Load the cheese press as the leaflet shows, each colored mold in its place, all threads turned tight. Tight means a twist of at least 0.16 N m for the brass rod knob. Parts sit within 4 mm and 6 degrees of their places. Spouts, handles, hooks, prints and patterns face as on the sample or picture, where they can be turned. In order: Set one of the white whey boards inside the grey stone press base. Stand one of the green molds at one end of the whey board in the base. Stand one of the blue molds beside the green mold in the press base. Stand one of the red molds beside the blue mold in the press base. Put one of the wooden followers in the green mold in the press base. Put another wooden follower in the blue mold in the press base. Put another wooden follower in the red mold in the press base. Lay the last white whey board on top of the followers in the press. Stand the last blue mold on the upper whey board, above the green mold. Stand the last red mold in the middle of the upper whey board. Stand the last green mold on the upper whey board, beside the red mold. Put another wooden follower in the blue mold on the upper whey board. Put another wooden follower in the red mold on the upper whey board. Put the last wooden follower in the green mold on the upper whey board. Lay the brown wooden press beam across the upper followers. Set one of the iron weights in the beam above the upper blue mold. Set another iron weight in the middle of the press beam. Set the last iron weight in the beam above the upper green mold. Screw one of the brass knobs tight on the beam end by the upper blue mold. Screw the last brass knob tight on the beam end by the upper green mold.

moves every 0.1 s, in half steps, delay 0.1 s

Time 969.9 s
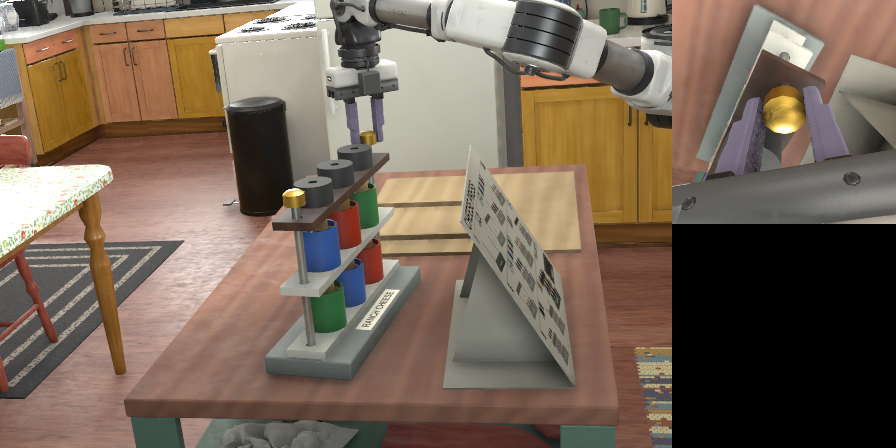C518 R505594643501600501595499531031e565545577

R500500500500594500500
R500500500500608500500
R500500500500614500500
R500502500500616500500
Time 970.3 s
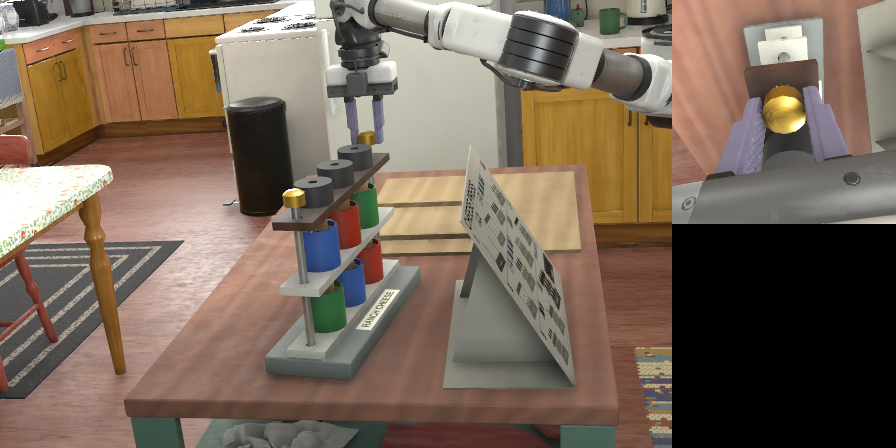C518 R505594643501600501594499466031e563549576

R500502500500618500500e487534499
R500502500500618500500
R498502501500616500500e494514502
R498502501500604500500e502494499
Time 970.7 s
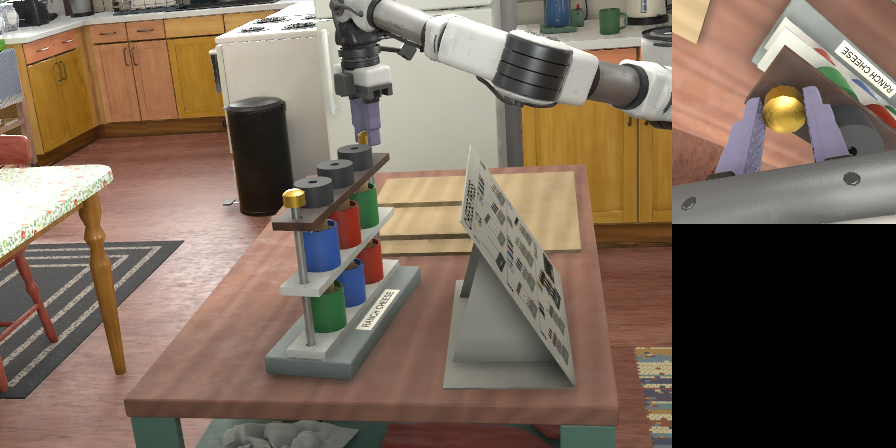C518 R505594643501600501540500409031e561555576

R498502501500578500500
R499502502500554500500
R499502502500540500500
R499502502500538500500
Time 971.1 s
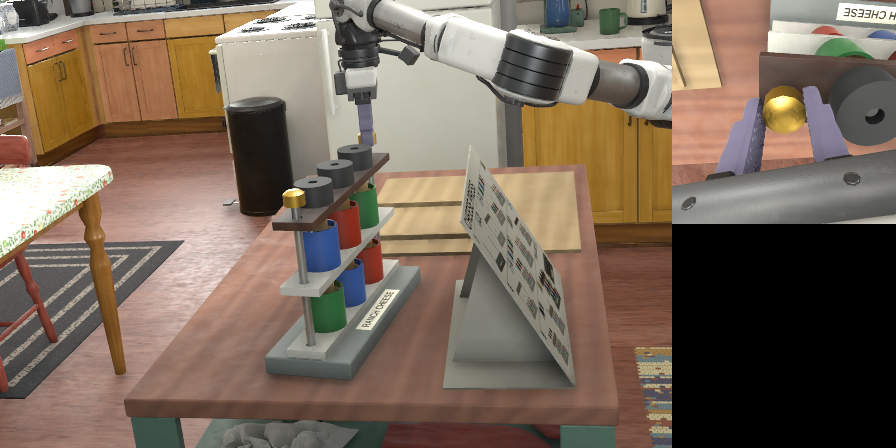C518 R505594643501600500491501400031e561555576

R499502502500538500500
R499502502500550500500e502496499
R499502502500578500500e504488501
R499502502500602500500
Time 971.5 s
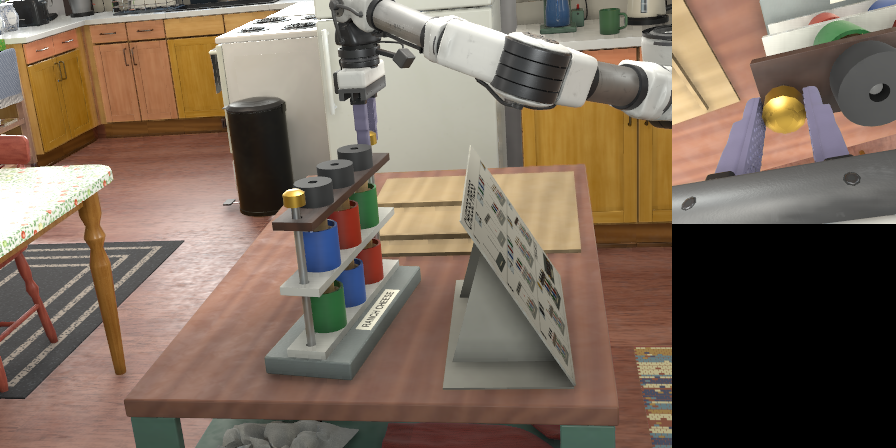C518 R505594643501600500460501408031e561556576

R499502502500614500500
R499502502500606500500e502496499
R499502502500578500500
R499502502500552500500
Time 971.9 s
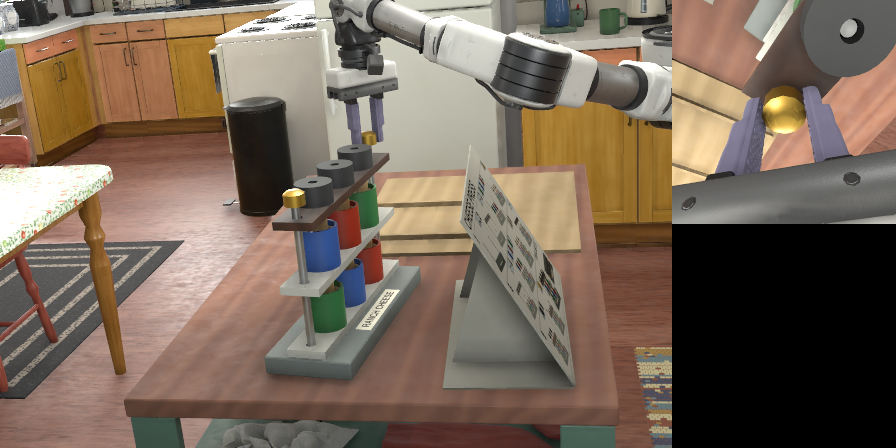C518 R505594643501600500409501459031e560556576

R499502504500540500500
R499502504500540500500
R501502504500540500500
R501502504502550499500e500500500
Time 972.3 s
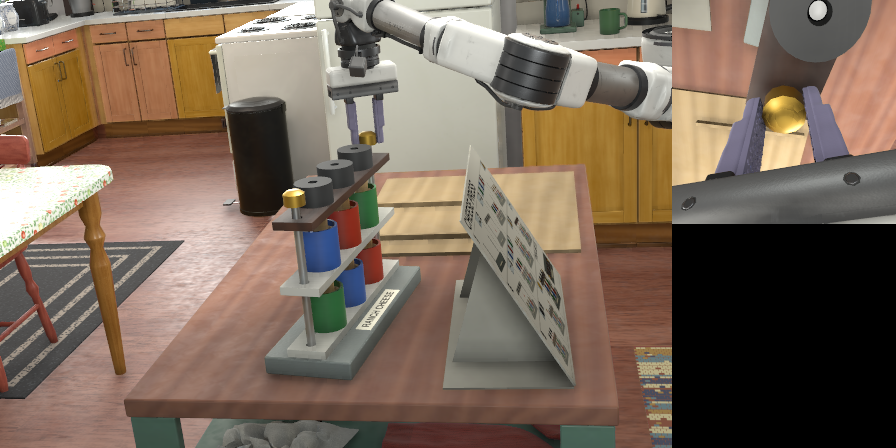C518 R505594643501600500401501487031e560556576

R501502504502576499500e504486501
R501502504500602500500
R501502504500614500500e498504501
R501502504502618499500e502496499
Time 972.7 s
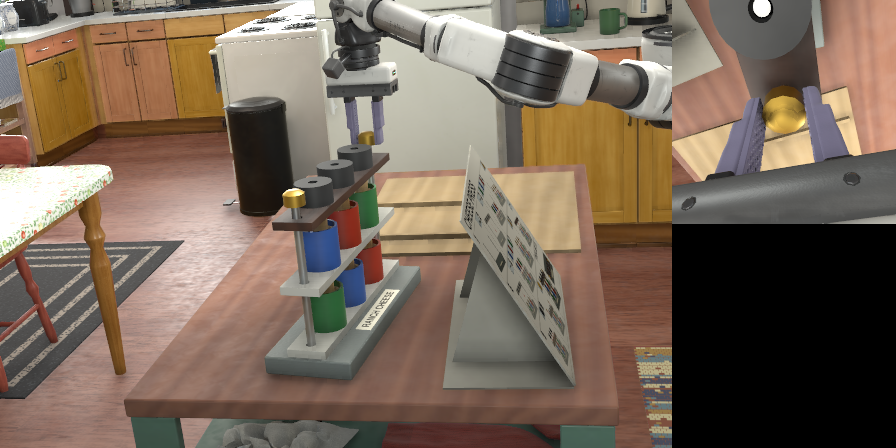C518 R505594643501600500409501542031e561556576

R501502504502618499500
R501502504500616500500e498504501
R501502504500616500500e502496499
R501502504500618500500
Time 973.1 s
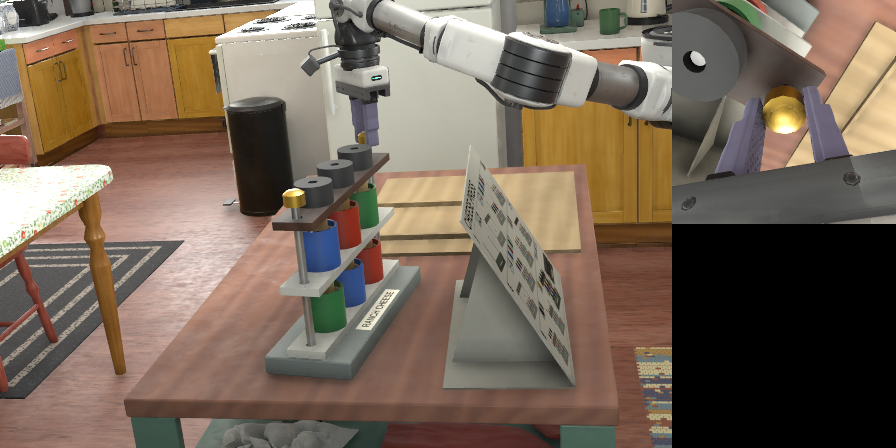C518 R505594643501600500467500594031e561556576

R502502501500618500500
R502502501500604500500
R502502501499570498500
R502502501499542498500
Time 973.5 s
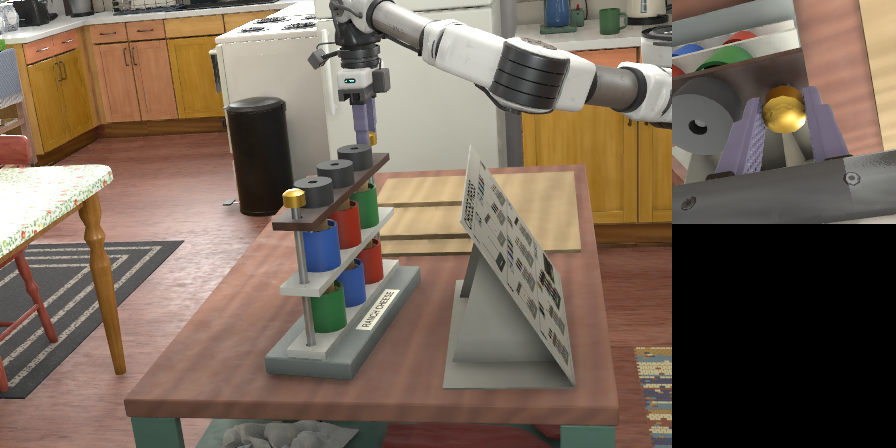C518 R505594643500600500540499591031e560558576

R502502501500528500500
R502502501500526500500
R502502501499524498500
R502502501500520500500
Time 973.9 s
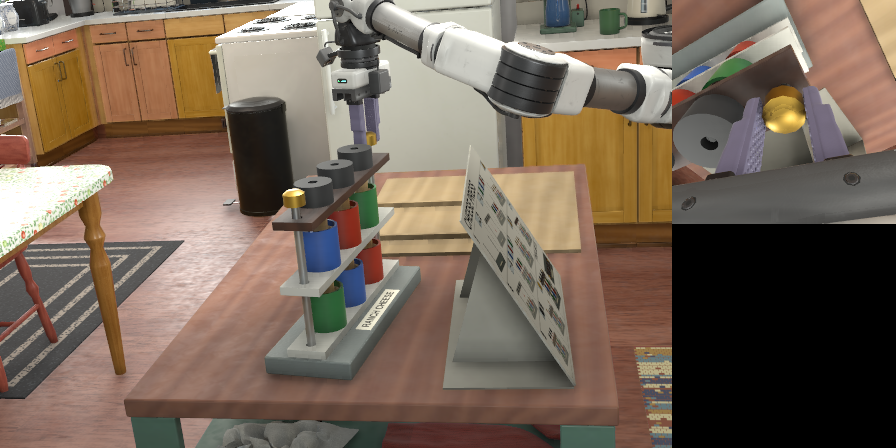C518 R505594643501600500558499581031e559559576

R502502501500512500500
hold
hold
R500500500500500500500
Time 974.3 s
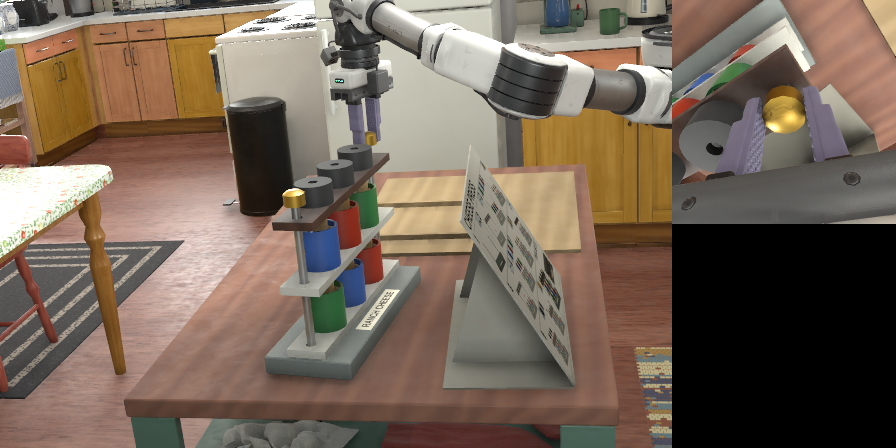C518 R505594643501600500565499576031e559560576

hold
hold
hold
R500500500500500500510
R500500500500500500508
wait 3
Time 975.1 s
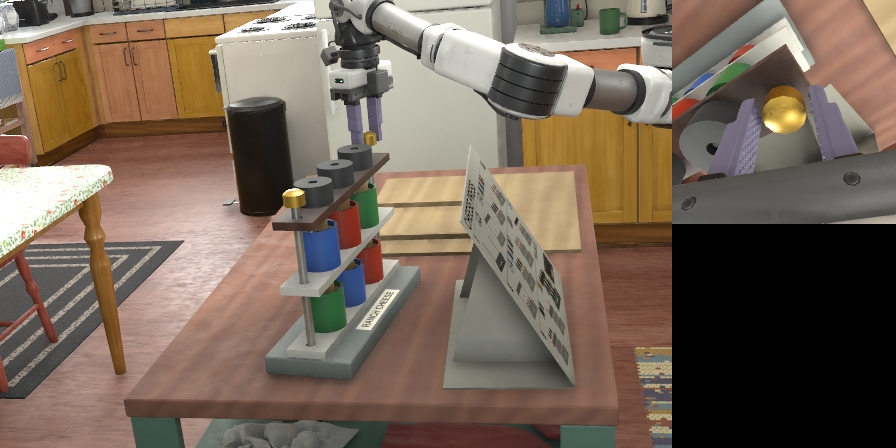C518 R505594643501600500565499576039e559560576

R500500500500480500500e508476500
R501500502500452500500e516460498
R502500499500422500500
R502500499500400500500
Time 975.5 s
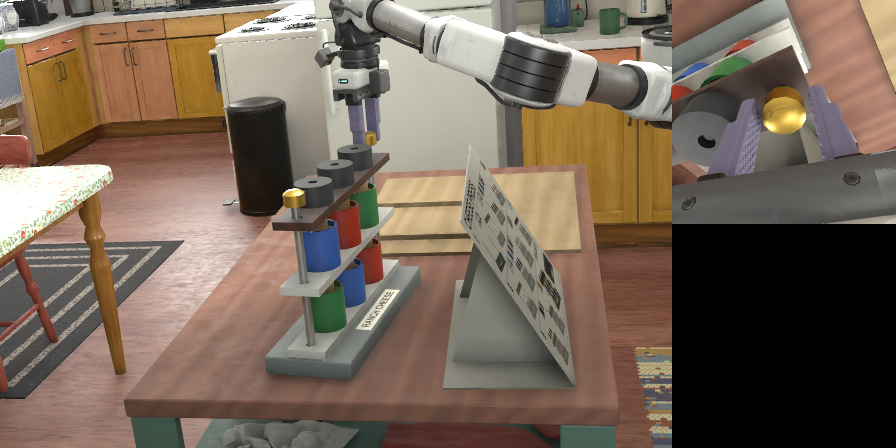C518 R505594643501600500547499588039e561556576

R500500500500388500500
R498500501500384500500e507482502
R500500500500384500500
R500500500500384500500
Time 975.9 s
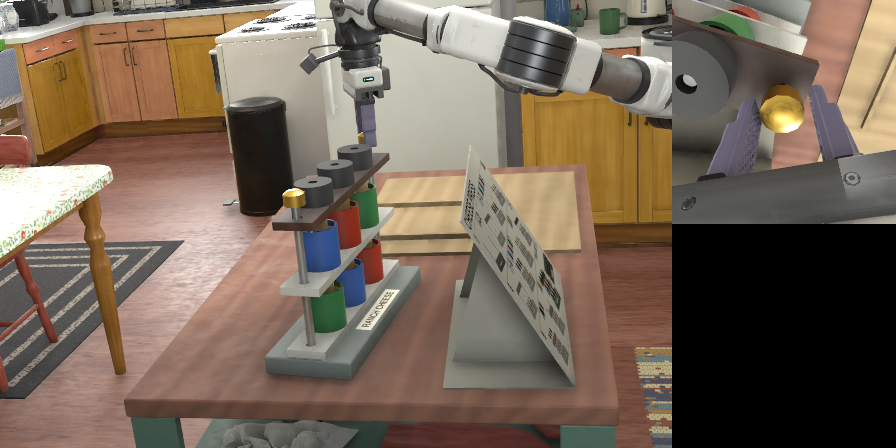C518 R505594643501600500473500596039e562551576

R500498500500384500500
R500498500500384500500e509480502
R500500500500384500500e508488498
R500500500501384502500e499506496
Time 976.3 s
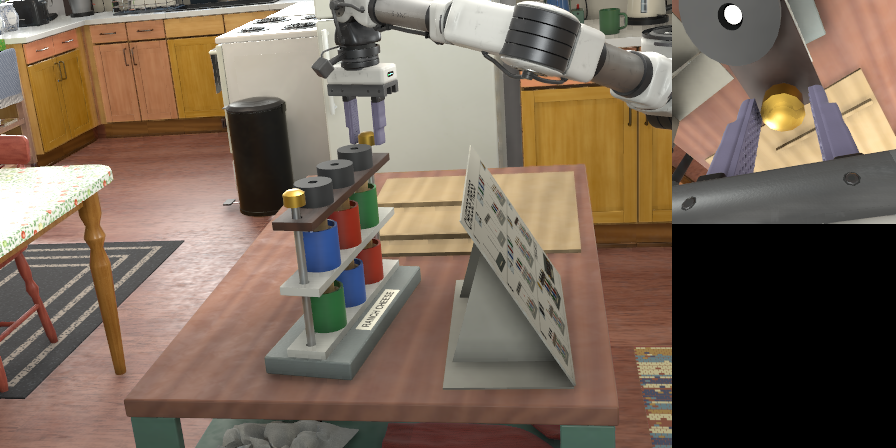C518 R505594643501600500412501547039e564546577

R500500500500384500500
R500502500502384499500e498508499
R500500500500384500500e500500500
R500502500500384500500e499504498
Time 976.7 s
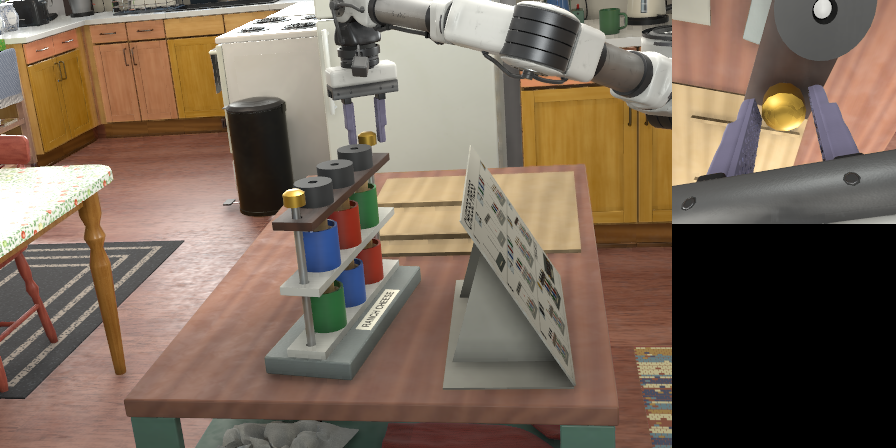C518 R505594643501600501405501469039e564546577

R500498500500384500500e500500500
R500500500500382500500
R500500500500382500500e498502501
R500500500500384500500
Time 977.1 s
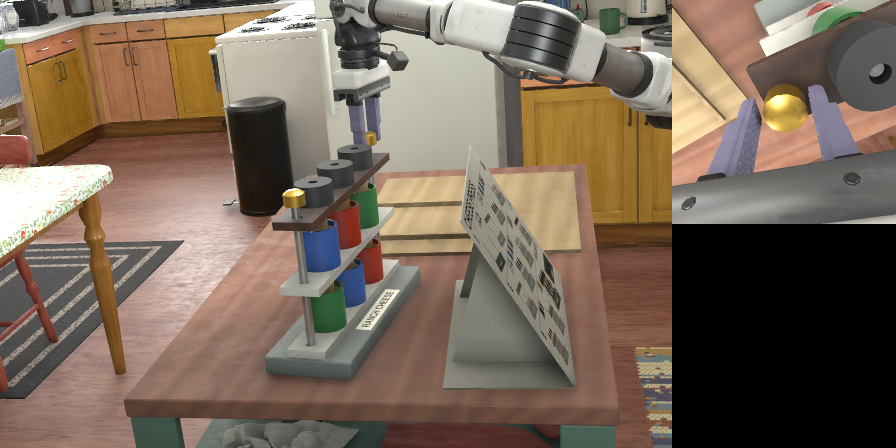C518 R505594643501600501457501410039e564546577

R500502500500384500500e498506499
R499498498498384501500e500502500
R500500500500384500500e500500500
R500500500500384500500e498504499
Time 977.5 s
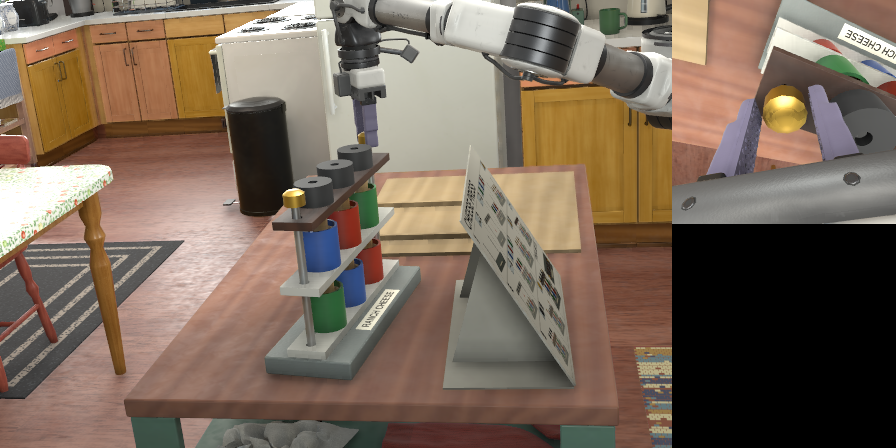C518 R505594643501600500535500406039e564547577

R500500500500384500500
R500500500500384500500e498508499
R500498500500384500500e500502500
R500500500500384500500
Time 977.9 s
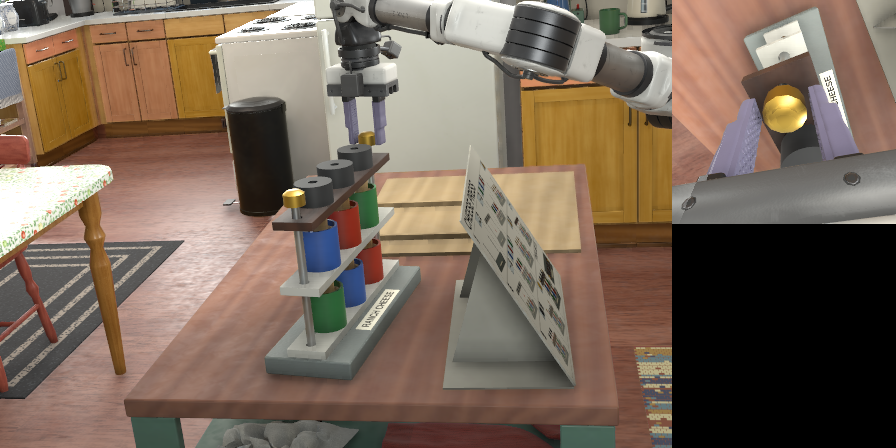C518 R505594643501600501592499461039e564546577

R500500500500392500500
R500500500500408500500
R500500500500438500500
hold
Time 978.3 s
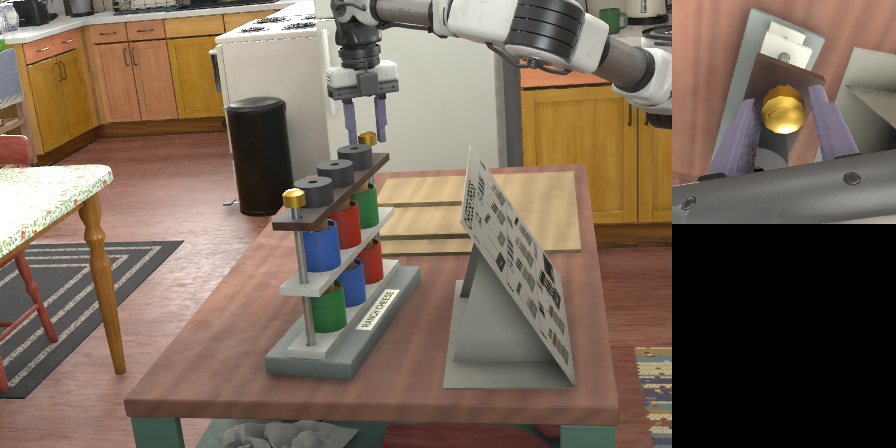C518 R505594643501600501596499529039e566543577

R500500500500492500500
hold
hold
R500500500500502500488
hold
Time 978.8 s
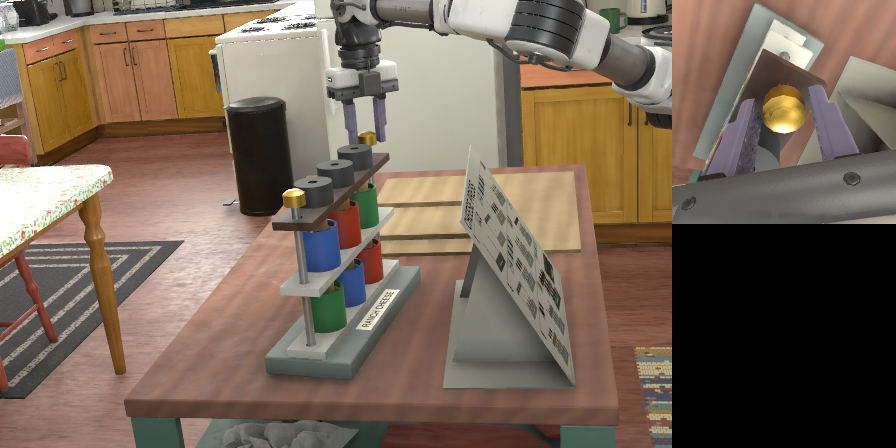C518 R505594643501600500593499536039e566542578

hold
hold
hold
hold
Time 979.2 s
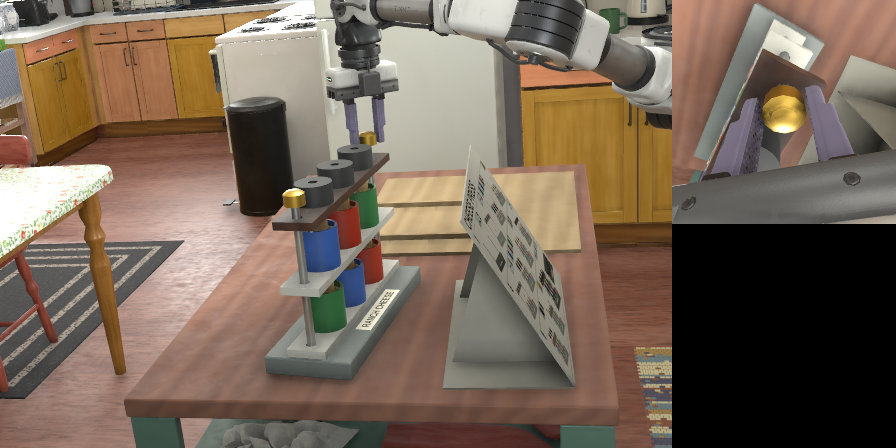C518 R505594643501600500594499535031e566542578

R501500502500506500500
R501500502500532500500
R501500502500562500500
R500500500500590500500e486532493
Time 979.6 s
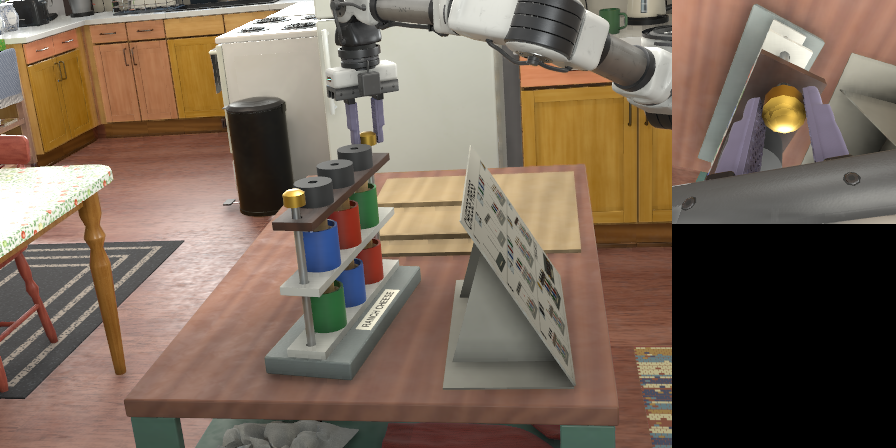C518 R505594643501600500595499532030e566542578

R500500500500606500500
R500500500500614500500
R501500502500616500500
R501502502500616500500
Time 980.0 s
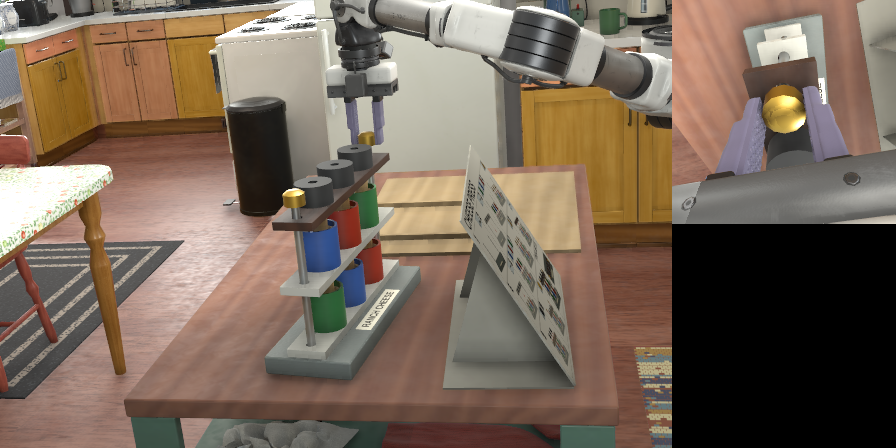C518 R505594643501600500592499460030e564548576

R501502502500610500500
R500502500500584500500
R501502502500556500500
R501502502500542500500
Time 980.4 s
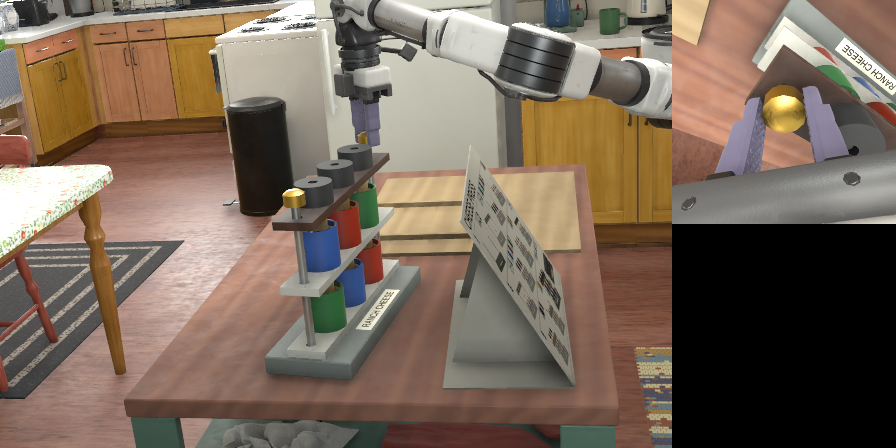C518 R505594643501600501542500409030e562553576

R501502502500538500500
R501502502500538500500
R501502502500546500500
R501502502500572500500e497502503
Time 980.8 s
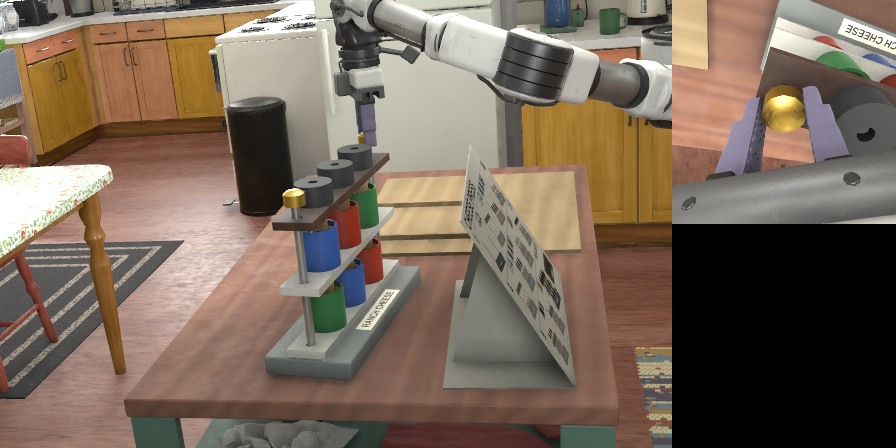C518 R505594643501600501516500401030e561555576

R501502502500598500500e499500502
R501502502500612500500
R501502502500608500500e497502503
R501502502500584500500e502488501
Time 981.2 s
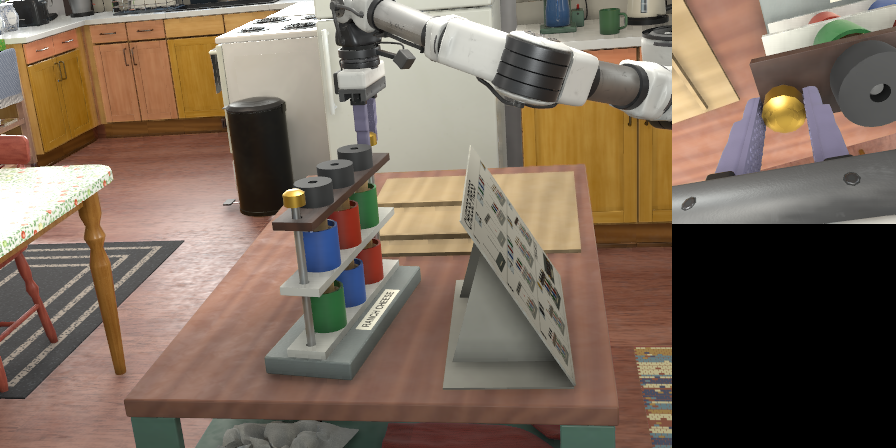C518 R505594643501600501457501410030e561556576

R501502502500558500500
R501502502500542500500
R501502502500538500500
R501502502500538500500
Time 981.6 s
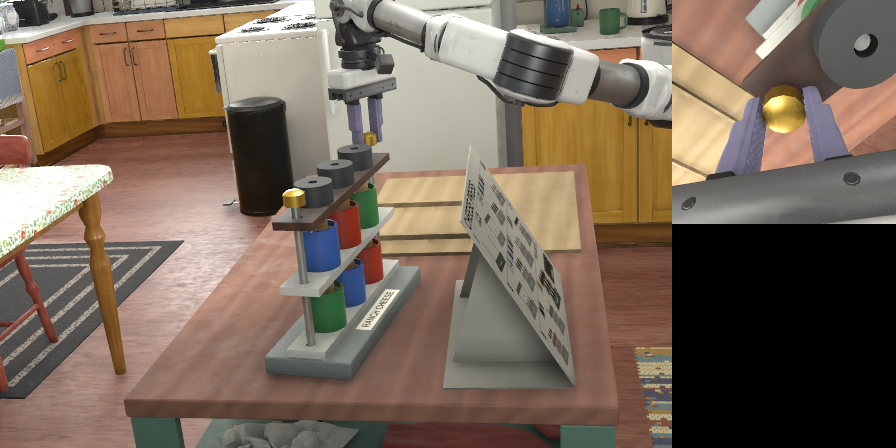C518 R505594643501600501421501439030e561555576

R501502502500544500500
R501502502500570500500e501494502
R501502502500598500500e502490501
R501502502500614500500
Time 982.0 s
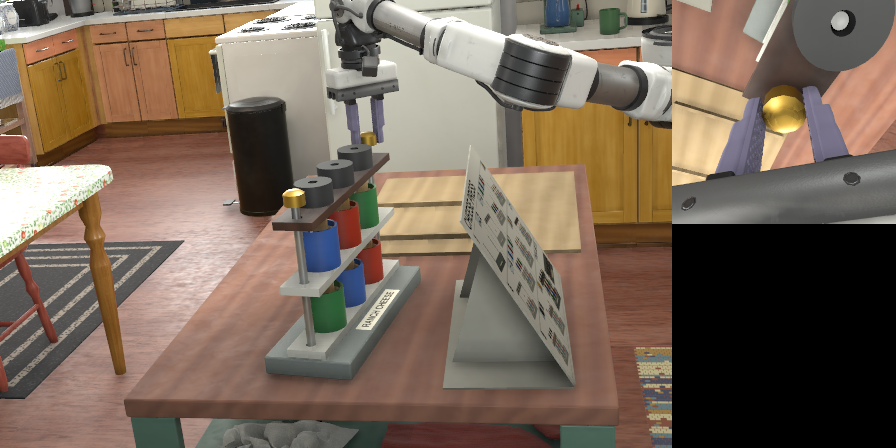C518 R505594643501600501405501470030e561556576

R501502502500610500500
R501502502500584500500e500500500
R501502502500556500500e506482500
R501502502500542500500
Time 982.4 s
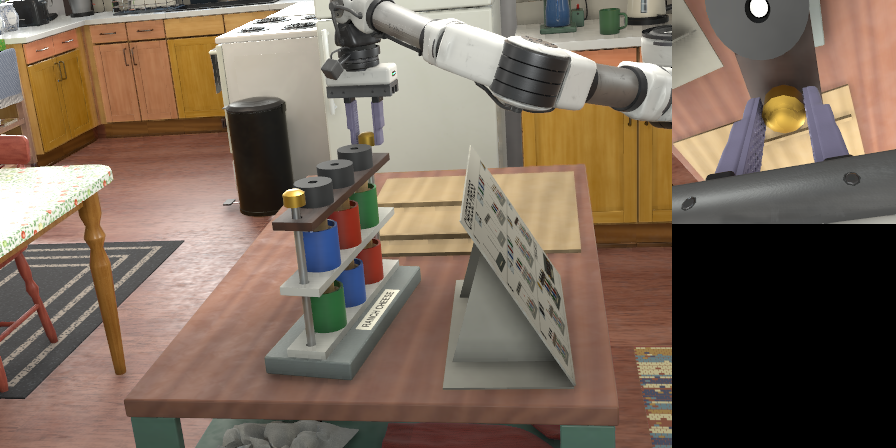C518 R505594643501600501408501539030e560557576

R501502502500538500500
R501502502500538500500
R501502502500546500500
R501502502500572500500e498504501
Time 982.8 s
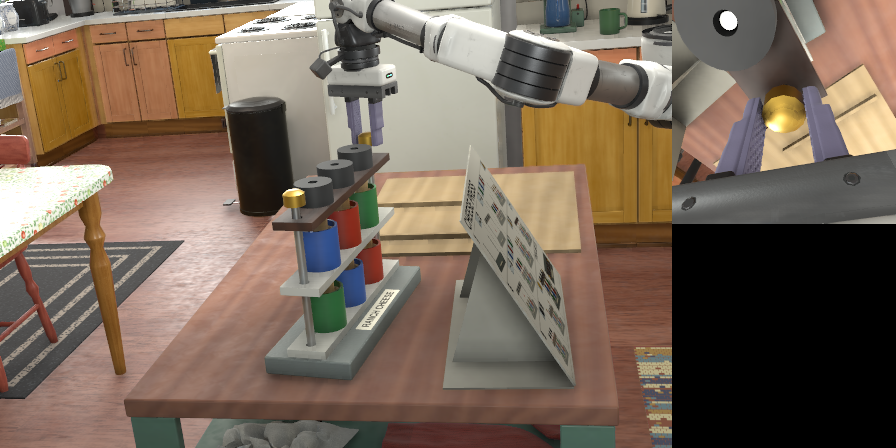C518 R505594643501600500423500563030e561556576

R501502502500590500500e504488501
R501502502500580500500
R501502502500556500500
R501502502500542500500
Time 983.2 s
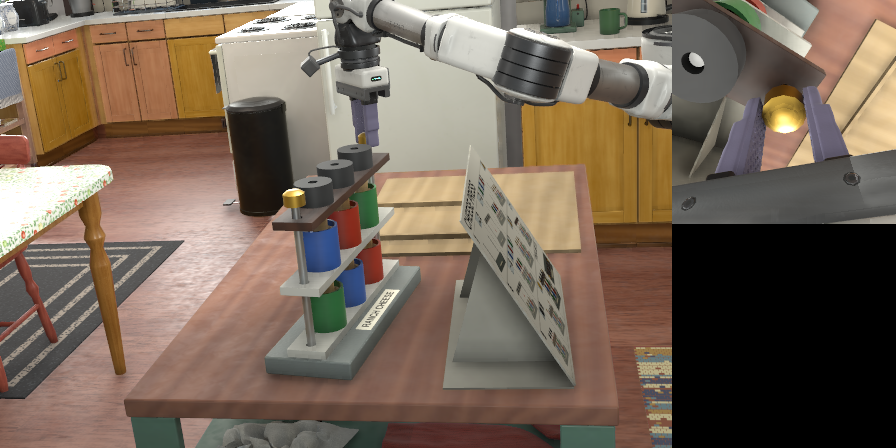C518 R505594643501600500464500593030e561555576

R501502502500538500500
R501502502500538500500
R501502502500546500500e500500500
R501502502500572500500e506488498
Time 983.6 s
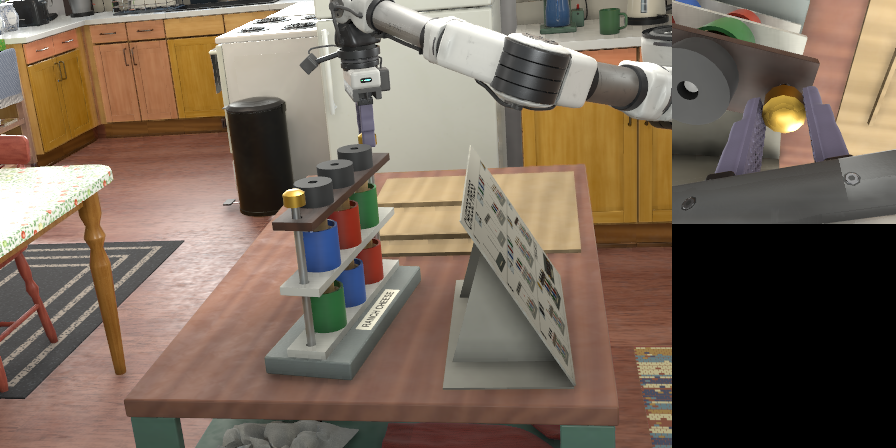C518 R505594643501600500492500600030e560557576

R501502502500594500500
R501502502500594500500
R501502502500578500500
R501502502500546500500
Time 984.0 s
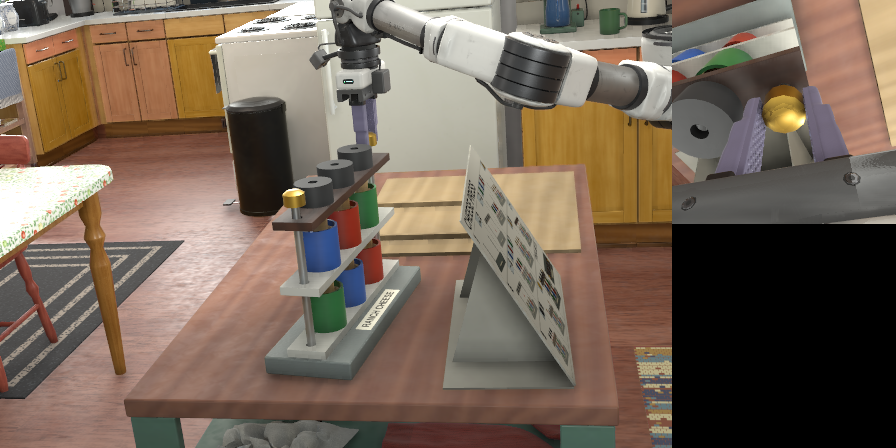C518 R505594643501600500546499589030e560557576

hold
hold
R501502502500500500510
R501502502500500500508
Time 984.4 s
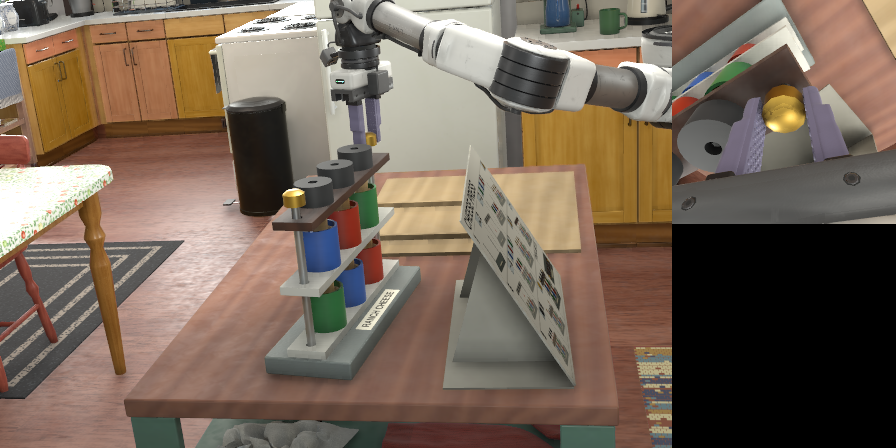C518 R505594643501600500563499577030e560558576

hold
R500500500
hold
R499498498500482500500
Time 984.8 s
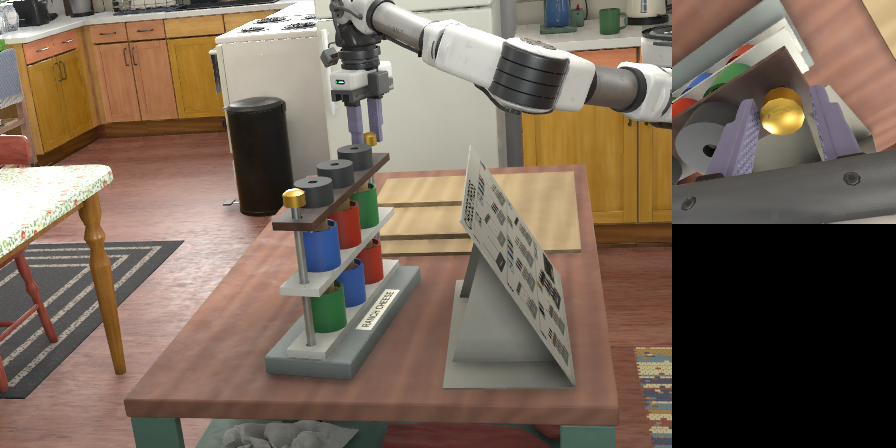C518 R505594643501600500563499577040e560558576

R500500500500458500500
R500500500500430500500
R500500500500412500500
R499500498500400500500e512472499
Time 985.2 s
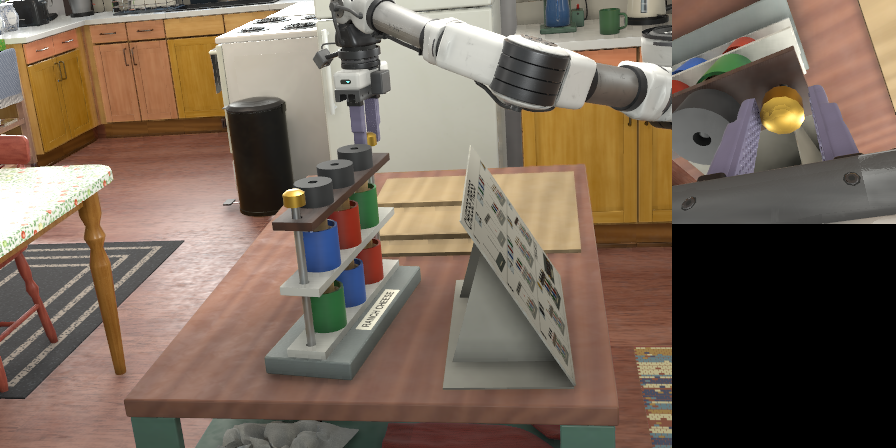C518 R505594643501600500542499591038e560557576

R500500500500396500500
R500500500500396500500
R500498500500396500500
R500500500500396500500
